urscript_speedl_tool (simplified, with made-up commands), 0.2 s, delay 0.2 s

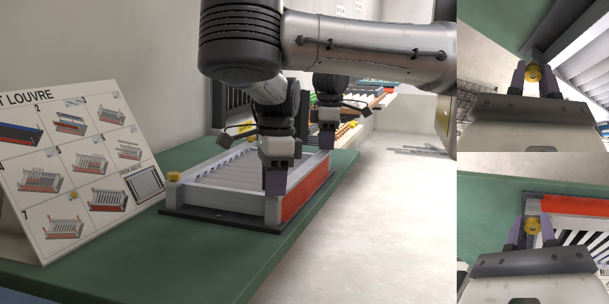R 269 279 1324, -1 100 0, -14 0 -99, 26. L 91 279 917, 0 100 0, -9 0 100, 27. Base. Camera 365, 0 23 97, 100 -2 0

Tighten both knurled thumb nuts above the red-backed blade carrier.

right: speedl(in_tool([0.000, -0.001, 0.000, 0.02, 0.00, 2.02]), a=5)
right: rq_move(213)
left: speedl(in_tool([-0.002, -0.001, 0.000, -0.01, 0.00, 2.09]), a=5)
left: rq_move(214)
set_base([0.000, 0.000, 0.00])
